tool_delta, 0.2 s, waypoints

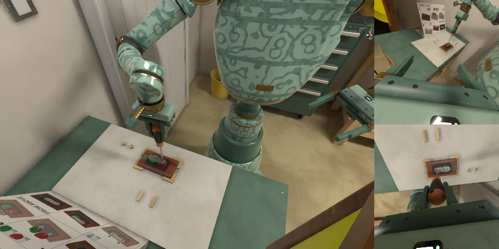R -98 482 388, -1 100 0, -96 0 29, 33. L 388 403 368, -90 39 -20, -24 -5 97, 110. Base. Camera 709, -1 75 66, 100 1 0

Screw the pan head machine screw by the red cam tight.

R499500502500499560491 L500500500
